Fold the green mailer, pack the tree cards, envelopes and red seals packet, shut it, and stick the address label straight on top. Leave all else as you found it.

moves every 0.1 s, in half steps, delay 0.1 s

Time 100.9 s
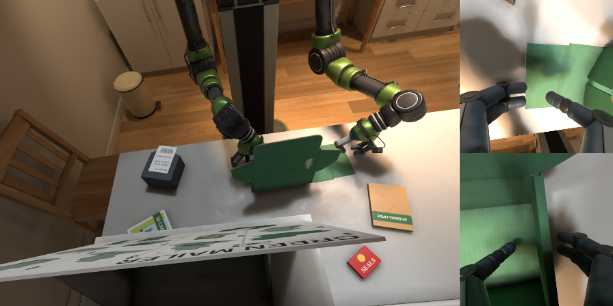C556 R497696354493594467401490492062t500460639i512539640m488539640e456654453 L584693365478598497403478490026t500522629i512479631m488479631e574652445

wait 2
R498500501
hold
R497500503 L498498504
hold
R497500503
hold
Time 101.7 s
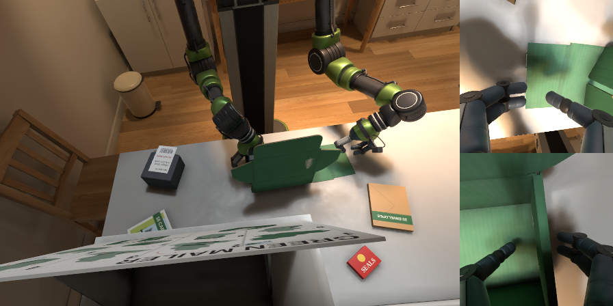C556 R496696354493594467401490492062t500460639i512539640m488539640e456654453 L584693365478598497403478490026t500522629i512479631m488479631e574652445

L500500503
hold
Lt500502500i500499500m500499500
R511506501500498500500 L497504503t500511500i500490500m500490500
R527514501500496500500 L494512505502498499500
R530524502 L491518505m500492500
R521532501 L491522505i500496500
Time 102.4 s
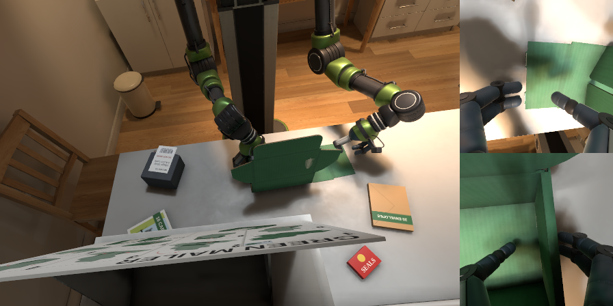C556 R500698354493594467401490490062t500460639i512539640m488539640e457654452 L583695365479598498403479489045t500532630i512470631m488470631e573652446

R507528502 L493526503500498500500
L493530503
Rt500496502 L493532501
Rt500495502 L494532499
Rt500494503 L489522499
